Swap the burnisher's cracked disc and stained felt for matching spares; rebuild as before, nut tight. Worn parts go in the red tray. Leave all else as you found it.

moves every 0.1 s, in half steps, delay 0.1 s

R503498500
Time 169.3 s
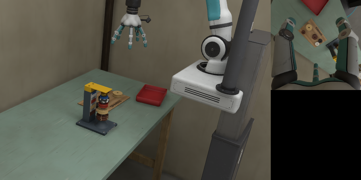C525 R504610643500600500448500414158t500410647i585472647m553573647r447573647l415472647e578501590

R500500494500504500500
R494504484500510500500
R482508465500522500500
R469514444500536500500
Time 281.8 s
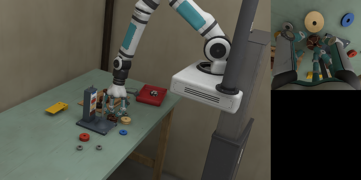C525 R494687588493599486414487451037t500447647i525492647m500500641r484522647l450484647e533530589

hold
Rt500512500i511496500m505508502r493509500l512504500
hold
Ri511496500m506508502r493510500
Ri507498500m506508501r496506500
Rm506508501
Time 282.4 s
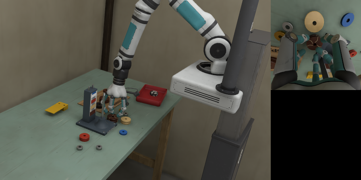C525 R494687588493599486414487451041t500458647i535489647m504507643r478529647l460487647e533529589

Rm506508501
Rm507509502
Rm508510502
Rm508511502
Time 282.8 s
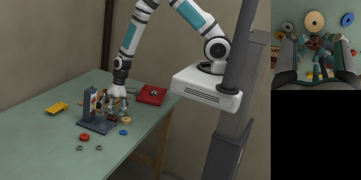C525 R494687588493599486414487451051t500459647i539488647m511515644r476532647l461488647e533529589

Rm508511502
Rm508512502
Rm506508501
R503500500
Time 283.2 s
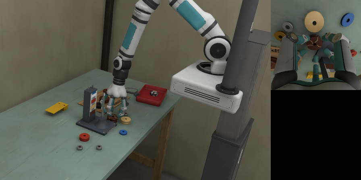C525 R494687588493599486414487451061t500459647i539488647m520528646r476533647l461488647e533529589

R501514501
R501528501
R501530501
R503524500
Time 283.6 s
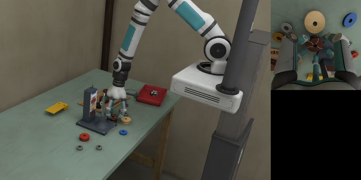C525 R494690588493599486414487451065t500459647i539488647m524533647r476533647l461488647e531532589

R504514502
hold
R503498500
hold
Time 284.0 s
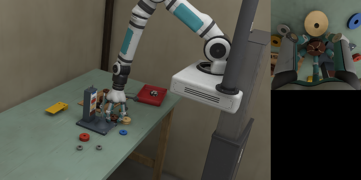C525 R494694588493599486414487451065t500459647i539488647m524533647r476533647l462488647e529535590

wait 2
R503498500500498500500t500504500i496501500m498497500r502497500l504501500
R501498501500496500500t500507500i492502500m496494500r504494500l508502500
R501498501501494501500t500510500i494502500m494492500r506491500l506502500
R503498500501494501500t500505500i494502500m497496500r503495500l506502500
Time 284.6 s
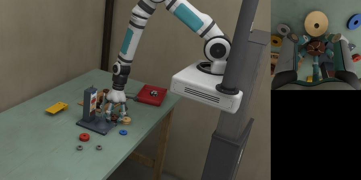C525 R494694588493599486415487450060t500462647i536488647m523531647r478531647l464488647e529535590

R503500500500494500500t500501499i497501499m499499499r501498499l503501499
R503500500500496500500t500504498i492502497m497495497r504495497l508503497
R503500500501496501500t500508497i488504495m494491496r508491495l512504495
R503498500501494501500t500509497i487504495m492489496r509489495l513504495
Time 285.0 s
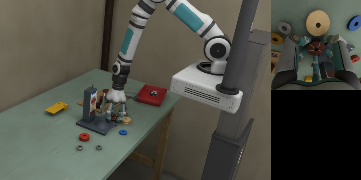C525 R494694588493599486417487446054t500465647i533489647m521529647r479528647l467489647e529535590

R503490500m493490496r508490495
R503478500
R503462500
R505448503
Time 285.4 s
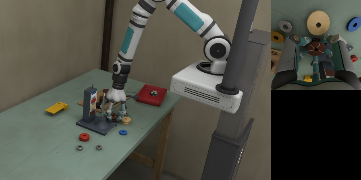C525 R494692588493599486418486444052t500466646i532489647m521528646r480527646l468489647e531533589

R516438518
R529438538
R546460561
R559484578500498500500
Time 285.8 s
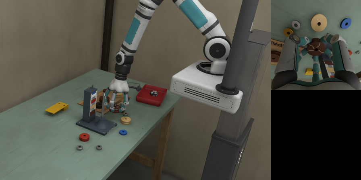C525 R497680592493599486418486444052t500466646i532489647m521528646r480527646l468489647e539523590

R566496586
R566498589
R567498587500498500500
R566498586
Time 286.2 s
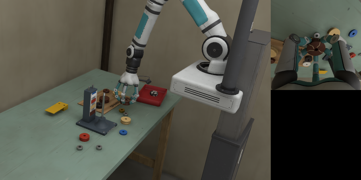C525 R510678610493599486419486444052t500466646i532489647m521528646r480527646l468489647e547521602

R566498586
R566498586
R567498587501498499500
R567500587
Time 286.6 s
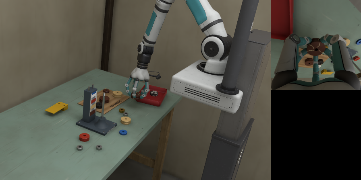C525 R524677629492599486419485443052t500466646i532489647m521528646r480527646l468489647e556520614

R564500587
R563498586501498499500
R559500581
R553504568
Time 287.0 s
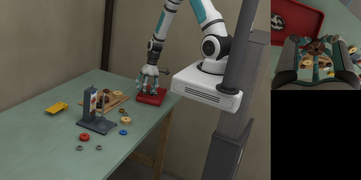C525 R538677649493599486420486442052t500466646i532489647m521528646r480527646l468489647e566522624

R536508546
R520512525
R508508509
R501502501
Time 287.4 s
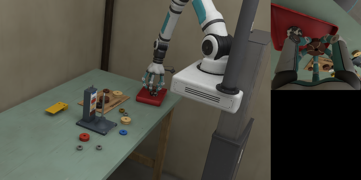C525 R546679660493599486420486442052t500466646i532489647m521528646r480527646l468489647e570525631

hold
R501498499
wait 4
R500498497
hold
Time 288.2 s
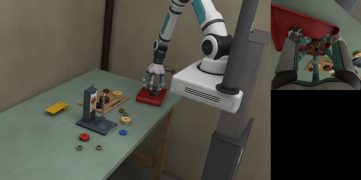C525 R546680660493599486420486441052t500466646i532489647m521528646r480527646l468489647e570525631

R500498497m492492497r507490496l513503495
hold
hold
R500514500501500499500
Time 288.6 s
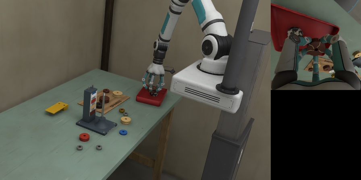C525 R546680660493599486420486441052t500466646i532489647m520528646r480527646l468489647e570525631

R500530500503498497500
R500546500
R501554499501500499500
R501544499
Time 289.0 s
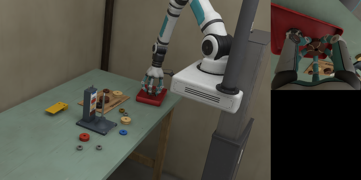C525 R546686660495599487421488440052t500466646i532489647m520528647r480527646l468489647e568530634

R501524499m494491496r508491496l512504495
R501508499
hold
hold
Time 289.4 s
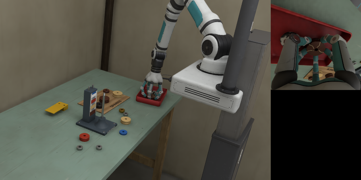C525 R546693660495599487420489441052t500466646i532489647m521528646r480527646l468489647e566535637

R501500499500498500500t500504498i493502498m496495498r504495498l506502498
R501500499500496500500t500499500i499500500m499500500r500499500l500500501
R501498499501494501500i501500500m500501500r499500500l499500500
R501498499501494501500i501500500m501501500r500501500
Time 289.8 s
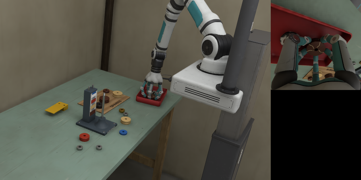C525 R546693660495599487422489439054t500465646i533489647m521528647r479528647l467489647e566535637

R501492499t500499500i501500500r500501500l500500499
R501482499i501500500m501501500r500501500l499500500
R501466499t500496500i504499500m502503500r498503500l496499500
R497452497500498500500t500497500
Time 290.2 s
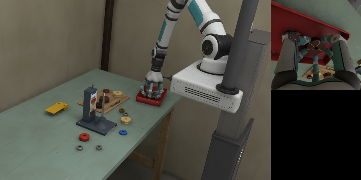C525 R546690660495599488423488437057t500464647i535489647m522530647r479529647l466489647e566534636

R477442486503486503500m501502500
R450442475507470505500t500499500
R426466462511456506500
R409494452512448508500
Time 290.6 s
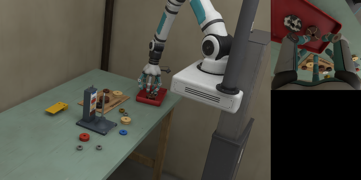C525 R538679657494599491434489426063t500461647i538488647m524532647r477532647l463488647e566525628

R404506449512444508500
R404508452512444508500
R405506451514444506500
R405506451515444505500
